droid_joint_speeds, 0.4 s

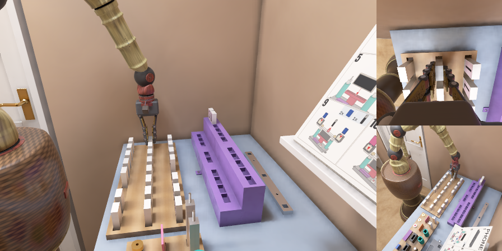R joints -24 24 35 95 1 26 -56, 514 221 863, 0 1 -100, 98 -18 0, 17. Torso joints 274. Base. Camera 395 -714 1303, 28 88 -38, 95 -31 -2

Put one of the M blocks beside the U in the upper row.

[0.04, -0.13, -0.09, 0.02, -0.01, 0.20, -0.03, 0.91, 0.000, 0.000, 0.000, 0.000]
